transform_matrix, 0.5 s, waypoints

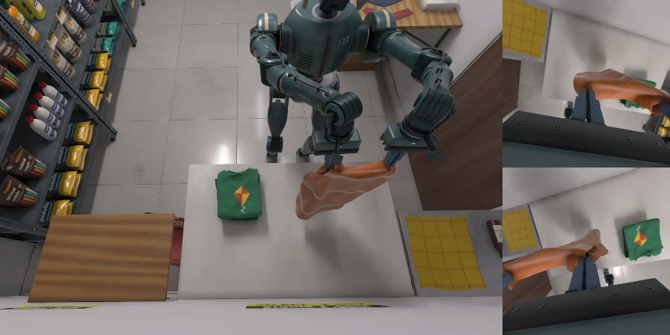R 608 -52 479, 20 7 -98, 1 -100 -7, 3. L 606 117 482, 21 -6 -98, -1 -100 6, 4. Base. Camera 920 -268 1182, -40 -1 -92, 1 100 -2
right matrix: 0.979 0.011 0.203 0.608 -0.003 -0.998 0.068 -0.052 0.203 -0.067 -0.977 0.479; gripper: 0.003
left matrix: 0.978 -0.010 0.211 0.606 0.004 -0.998 -0.065 0.117 0.211 0.064 -0.975 0.482; gripper: 0.004
base: 0.000 0.000 0.000

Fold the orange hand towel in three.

right matrix: 0.979 0.010 0.204 0.608 -0.004 -0.998 0.067 -0.052 0.204 -0.066 -0.977 0.479
left matrix: 0.977 -0.010 0.211 0.606 0.004 -0.998 -0.063 0.118 0.211 0.063 -0.975 0.483
